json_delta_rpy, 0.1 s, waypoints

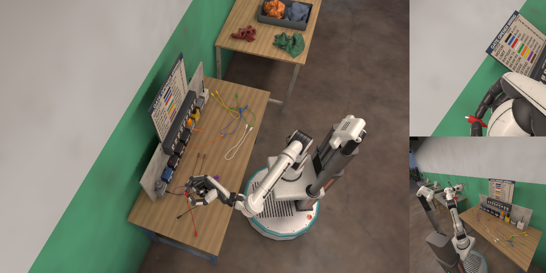R 689 316 621, 96 27 0, 27 -96 0, 0, tips 25 51 155, 26 79 156, 9 64 88, -14 61 79, -31 59 72. Base. Camera 560 721 1819, 2 -50 -87, -100 5 -5

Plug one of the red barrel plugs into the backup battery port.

{"arm": {"position": {"x": -0.4, "y": -2.8, "z": 0.1}, "thumb": {"thumb_x": 0.4, "thumb_y": 5.1, "thumb_z": -1.8}, "index": {"index_x": 0.9, "index_y": -6.4, "index_z": -3.7}, "middle": {"middle_x": 0.0, "middle_y": -1.5, "middle_z": 1.3}, "ring": {"ring_x": -0.2, "ring_y": 0.4, "ring_z": -0.4}, "little": {"little_x": 0.7, "little_y": -0.2, "little_z": 0.5}}, "base": {"forward": -0.6, "left": -0.3, "turn_left": 0.0}}
